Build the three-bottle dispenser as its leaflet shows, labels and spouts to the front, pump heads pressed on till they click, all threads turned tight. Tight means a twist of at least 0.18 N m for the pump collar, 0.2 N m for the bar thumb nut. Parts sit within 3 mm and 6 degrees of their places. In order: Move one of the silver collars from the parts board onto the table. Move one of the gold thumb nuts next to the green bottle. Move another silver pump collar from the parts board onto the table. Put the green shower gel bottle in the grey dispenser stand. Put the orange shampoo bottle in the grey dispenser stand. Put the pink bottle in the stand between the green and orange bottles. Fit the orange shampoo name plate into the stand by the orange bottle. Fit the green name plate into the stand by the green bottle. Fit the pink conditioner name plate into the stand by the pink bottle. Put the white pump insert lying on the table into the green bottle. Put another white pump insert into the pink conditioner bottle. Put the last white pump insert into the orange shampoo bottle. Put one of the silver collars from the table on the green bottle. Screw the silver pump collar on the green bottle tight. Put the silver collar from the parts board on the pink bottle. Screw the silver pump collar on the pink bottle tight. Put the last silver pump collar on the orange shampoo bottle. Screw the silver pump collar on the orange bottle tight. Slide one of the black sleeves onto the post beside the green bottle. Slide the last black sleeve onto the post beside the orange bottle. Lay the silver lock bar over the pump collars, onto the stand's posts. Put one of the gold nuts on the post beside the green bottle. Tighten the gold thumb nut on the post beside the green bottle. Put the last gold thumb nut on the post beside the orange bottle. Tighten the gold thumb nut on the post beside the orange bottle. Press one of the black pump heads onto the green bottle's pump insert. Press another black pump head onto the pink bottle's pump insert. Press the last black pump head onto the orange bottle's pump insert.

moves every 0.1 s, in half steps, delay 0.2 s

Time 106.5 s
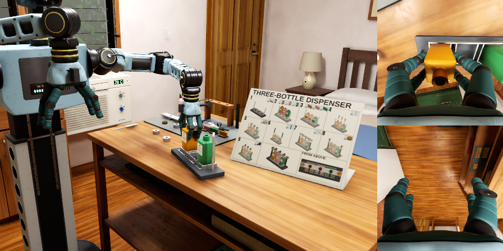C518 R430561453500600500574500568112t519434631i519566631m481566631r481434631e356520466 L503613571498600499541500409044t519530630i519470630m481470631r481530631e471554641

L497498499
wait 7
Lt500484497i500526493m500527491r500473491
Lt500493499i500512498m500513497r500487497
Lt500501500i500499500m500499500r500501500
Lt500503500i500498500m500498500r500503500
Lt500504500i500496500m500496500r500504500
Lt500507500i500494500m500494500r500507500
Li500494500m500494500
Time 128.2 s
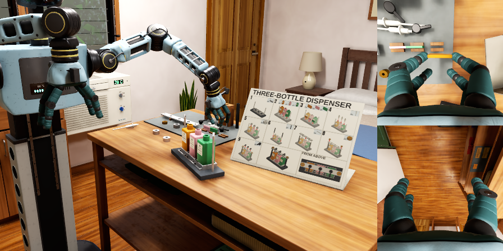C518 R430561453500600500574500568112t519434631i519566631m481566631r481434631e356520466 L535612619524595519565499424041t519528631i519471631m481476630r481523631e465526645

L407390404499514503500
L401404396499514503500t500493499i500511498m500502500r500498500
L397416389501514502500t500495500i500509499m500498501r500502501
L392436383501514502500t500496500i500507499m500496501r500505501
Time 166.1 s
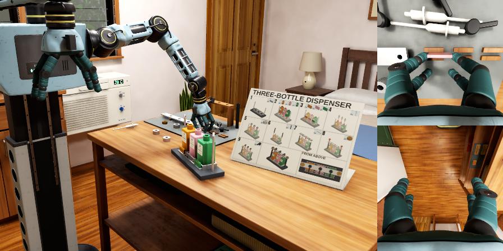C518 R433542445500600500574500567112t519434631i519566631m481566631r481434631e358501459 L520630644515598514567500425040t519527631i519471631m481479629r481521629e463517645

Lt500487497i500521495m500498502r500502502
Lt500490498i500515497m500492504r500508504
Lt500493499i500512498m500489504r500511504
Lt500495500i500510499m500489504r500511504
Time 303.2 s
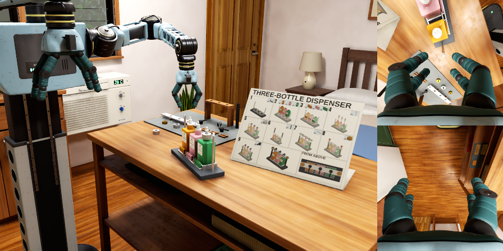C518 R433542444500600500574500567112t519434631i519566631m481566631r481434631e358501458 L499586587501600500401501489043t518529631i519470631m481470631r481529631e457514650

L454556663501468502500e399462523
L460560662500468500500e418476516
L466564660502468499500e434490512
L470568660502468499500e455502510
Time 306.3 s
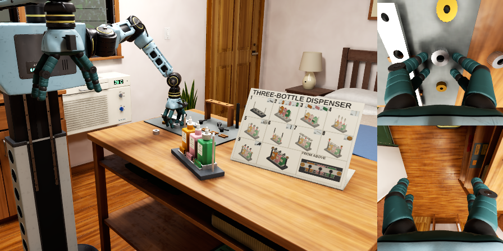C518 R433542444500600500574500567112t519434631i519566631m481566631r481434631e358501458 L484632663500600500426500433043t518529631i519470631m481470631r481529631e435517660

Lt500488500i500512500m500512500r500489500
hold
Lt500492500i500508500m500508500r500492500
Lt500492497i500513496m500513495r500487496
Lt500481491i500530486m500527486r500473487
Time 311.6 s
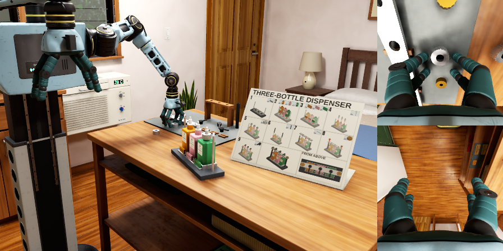C518 R433542444500600500574500567112t519434631i519566631m481566631r481434631e358501458 L482632666500600501426501433038t518527631i519473631m481473631r481527631e433517661

Lt500488495i500521492m500519493r500482493
Lt500477489i500536480m500532482r500468482
Lt500472486i500542474m500536477r500464477
Lm500523484r500477484
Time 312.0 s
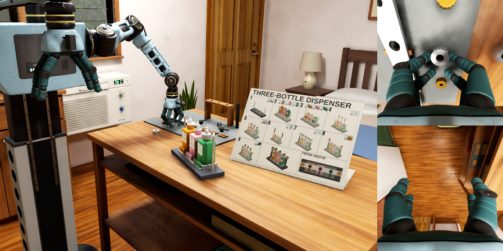C518 R433542444500600500574500567112t519434631i519566631m481566631r481434631e358501458 L482632666500600501426501433026t518521630i519478631m481488628r481512628e433517661

Lt500472487i500542475m500523485r500477485
Lt500473488i500541476r500478486
Lt500474488m500522486
Li500540477r500479487
Lt500475489i500539478m500520487
L497496499i500538479r500480488
L497482499t500476490m500519488r500481488e488496502
L496464497500494500500
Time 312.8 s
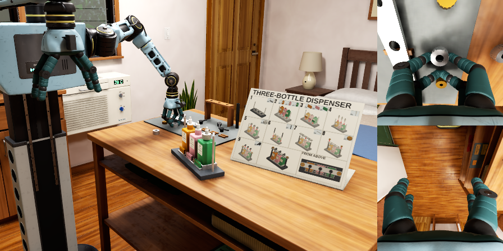C518 R433542444500600500574500567112t519434631i519566631m481566631r481434631e358501458 L482632666500600501426501433024t518520630i519479631m481495626r481505625e433517661

L496440479500470500500
L498418456500440500500t500477490i500537480m500518489r500482489
L500404430500408500500e481428485
L502398409498384501500
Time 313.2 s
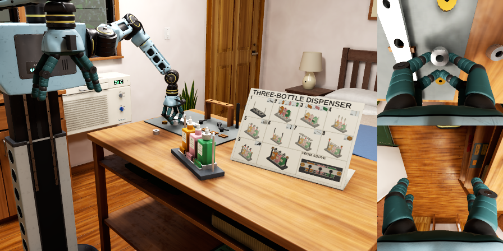C518 R433542444500600500574500567112t519434631i519566631m481566631r481434631e358501458 L482629666500600501427501432025t518520630i519479631m481495626r481505626e431514661

L506396389497372499500t501477491i500536481
L508396376497368499500
L511400366498370501500e507436469
L517406358498372501500e517452471
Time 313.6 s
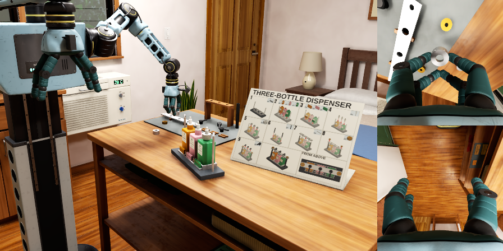C518 R433542444500600500574500567112t519434631i519566631m481566631r481434631e358501458 L482612652500600501477501403025t518520630i519479631m481495626r481505626e428502658

L521414354498374501500t500478491i500535482m500517490r500483490e530462471
L526422351498376501500
L531430347497378499500
L536438344497378499500m500516490r500484491
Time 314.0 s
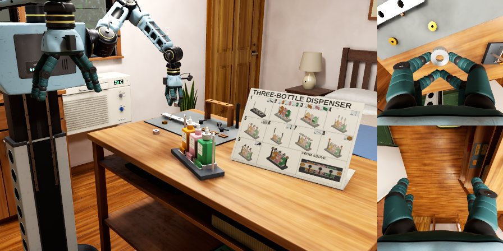C518 R433542444500600500574500567112t519434631i519566631m481566631r481434631e358501458 L485596631500600501546501411025t519520630i519479631m481495626r481505626e430493653

L542448341497376499500
L548458340497372499500t499479492i500534483m500516491
L553470337496368500500e620542454
L557480340496366500500
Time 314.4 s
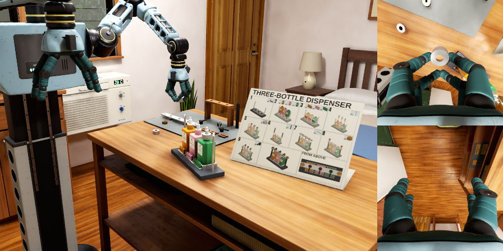C518 R433542444500600500574500567112t519434631i519566631m481566631r481434631e358501458 L492586607500600502591500459025t519520630i519479631m481495626r481506626e441490647

L559492348495364498500
L560502359496366497500m500515491r500485491
L557512376496368497500t501479492e598594438
L554518395496370497500e578550421
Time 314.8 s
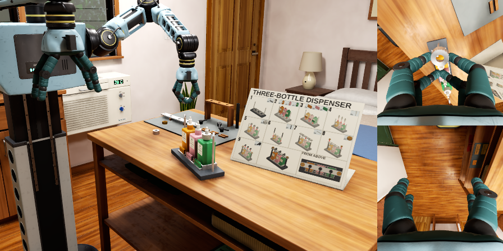C518 R433542444500600500574500567112t519434631i519566631m481566631r481434631e358501458 L501582582500600502596500529025t518520630i519479631m481495626r481505626e461497639

L549524412495372498500i500533484r500485492
L544530421496378497500
L534530435495400498500
L523526454496432497500
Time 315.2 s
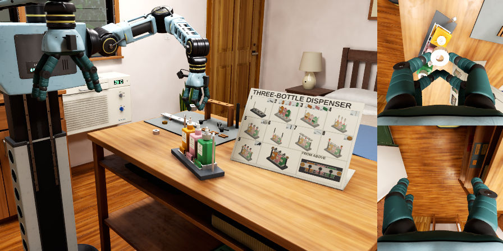C518 R433542444500600500574500567112t519434631i519566631m481566631r481434631e358501458 L510585564500600502554499584025t519520630i519479631m481495626r481506626e475506627

L513516473496462497500
hold
hold
hold
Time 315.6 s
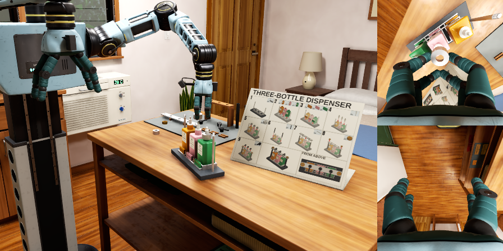C518 R433542444500600500574500567112t519434631i519566631m481566631r481434631e358501458 L515589555500600501512499599025t519520630i519479631m481495626r481506626e479503615

hold
L497498499498500501500
hold
hold
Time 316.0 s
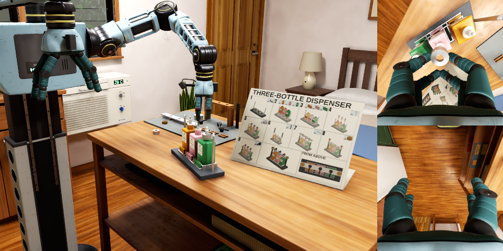C518 R433542444500600500574500567112t519434631i519566631m481566631r481434631e358501458 L515590555500600500510500600025t519520630i519479631m481495626r481506626e479503615

L496498502
L495498503499500498500
L493500504498500496500
L493502504
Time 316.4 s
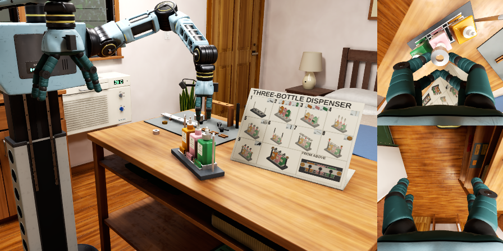C518 R433542444500600500574500567112t519434631i519566631m481566631r481434631e358501458 L515590555499600500510501600025t519520630i519479631m481495626r481506626e479503615

L493506504498500496500
L495508503
L496510502
L498512501
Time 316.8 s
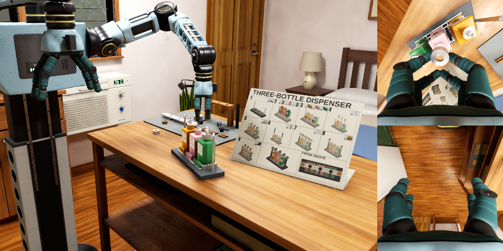C518 R433542444500600500574500567112t519434631i519566631m481566631r481434631e358501458 L515591555501600499510501600025t519520630i519479631m481495626r481506626e478503616

L498512501
L496512500
L496512500
L496514500
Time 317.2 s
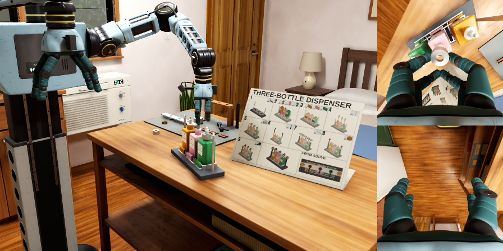C518 R433542444500600500574500567112t519434631i519566631m481566631r481434631e358501458 L515593555501600498510502600025t519520630i519479631m481495626r481506626e479504616

L496514502
L496514502
L496514502
L498512501
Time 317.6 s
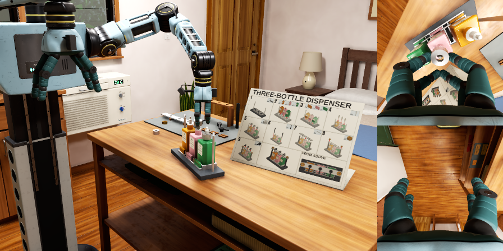C518 R433542444500600500574500567112t519434631i519566631m481566631r481434631e358501458 L515595555502600498510501600025t519520630i519479631m481495626r481506626e479504615

L497512499
L497512499
L496514502
L496514502
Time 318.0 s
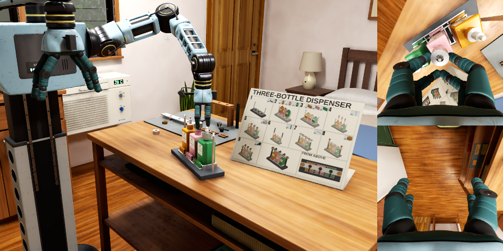C518 R433542444500600500574500567112t519434631i519566631m481566631r481434631e358501458 L515598555502600498510502600025t519520630i519479631m481495626r481506626e480505614

L496514502
L496512500
L496510500
hold
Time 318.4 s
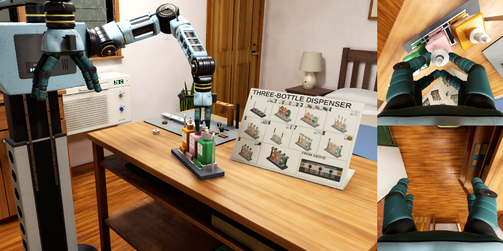C518 R433542444500600500574500567112t519434631i519566631m481566631r481434631e358501458 L515600555502600498510502600025t519520630i519479631m481495626r481506626e480505613

hold
L498498501
L498498501
Lt500480493i501533484m500514492r500486492
Li501533484
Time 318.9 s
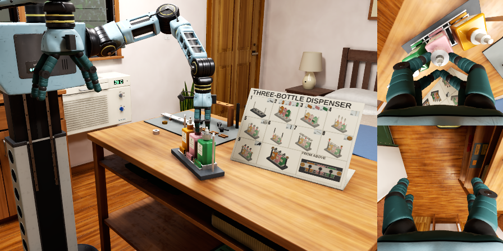C518 R433542444500600500574500567112t519434631i519566631m481566631r481434631e358501458 L515601555502600498510502600025t519520630i519479631m481495626r481506626e481506613

Li501533484
Li501532484
L496498497500516500500t500472487i501542474m500524484r500476484
L494498492504548503500t500470485i501544471m500526481r500474481
L494500488505576502500i501544471
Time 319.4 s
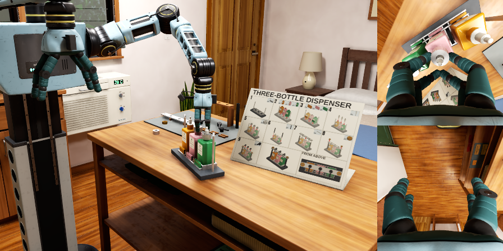C518 R433542444500600500574500567112t519434631i519566631m481566631r481434631e358501458 L515601555501600498510502599025t519520631i519479631m481495626r481506626e480506613

L490500485504594500500i501544470
L488498486502602499500
L486498487500604500500
L486498489500606500500i501544471
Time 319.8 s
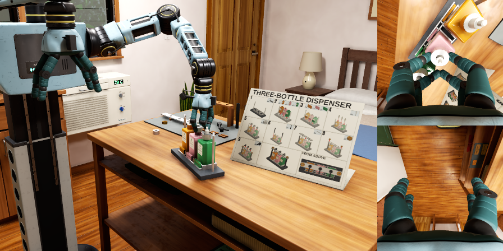C518 R433542444500600500574500567112t519434631i519566631m481566631r481434631e358501458 L514601553500600500548500588024t519520630i519479631m481495626r481505626e481506611

L484500490500606500500i501544471e504510498
L480500492500604500500t499471485i501544470e504514503
L479498495500604500500i501544470e504514503
L480498497500604500500i501544471e502510504
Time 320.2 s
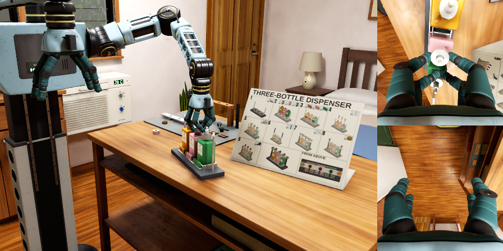C518 R433542444500600500574500567112t519434631i519566631m481566631r481434631e358501458 L512601552500600500588500547024t519520630i519479631m481495626r481505626e482507611

L479498499500606500500i501544471e501508506
L481500503500606500500i501544470e501508506
L480500506500604500500i501544470e500510509
L481498507500604500500i501544470e499510512
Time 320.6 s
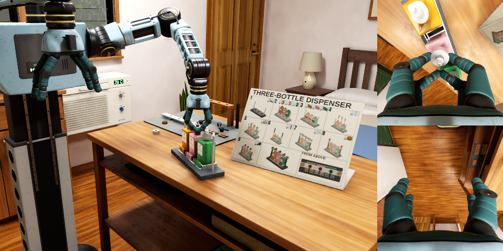C518 R433542444500600500574500567112t519434631i519566631m481566631r481434631e358501458 L510601551500600500600500491024t518520630i519479631m481495626r481505626e482509612

L482498509500604500500i501544471e498512514
L483498511500606500500i501544471
L486500512500606500500t501471486i501544470
L487498514500604500500
